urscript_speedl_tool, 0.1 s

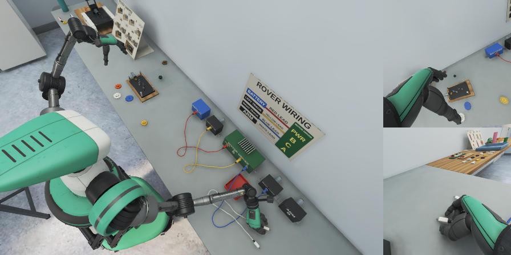R 404 1097 68, 65 71 -28, -40 0 -92, 15, tips 15 25 124, 15 67 125, 6 43 73, -10 41 64, -21 40 58. L -362 677 806, 0 100 0, -66 0 -75, 96, tips 15 12 123, 21 -106 124, 4 -106 125, -13 -107 122, -28 -104 102. Base. Camera 1911, 3 86 51, 100 -3 0

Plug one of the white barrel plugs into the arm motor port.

speedl(in_tool([0.005, -0.001, -0.001, 0.00, 0.00, 0.00]), a=5) # right
rq_move(217) # right
set_thumb([0.007, 0.017, -0.006]) # right
set_index([0.003, -0.020, -0.004]) # right
set_middle([0.000, 0.000, 0.000]) # right
set_ring([0.000, 0.000, 0.000]) # right
set_little([0.000, 0.000, 0.000]) # right
speedl(in_tool([0.000, 0.000, 0.000, 0.00, 0.00, 0.00]), a=5) # left
rq_move(0) # left
set_thumb([0.000, 0.000, 0.000]) # left
set_index([0.000, 0.000, 0.000]) # left
set_middle([0.000, 0.000, 0.000]) # left
set_ring([0.000, 0.000, 0.000]) # left
set_little([0.000, 0.000, 0.000]) # left
set_base([0.000, 0.000, 0.00])
